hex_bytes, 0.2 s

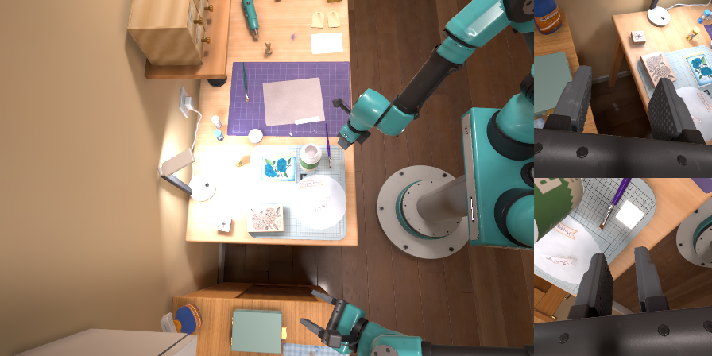R 198 990 381, -18 97 -16, 71 24 67, 24. L 53 767 -111, -80 46 38, 43 0 90, 56. Camera 1118, -7 97 25, 100 7 0

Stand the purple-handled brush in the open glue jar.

8F38C68317E47899C4BDB800800800800800800677
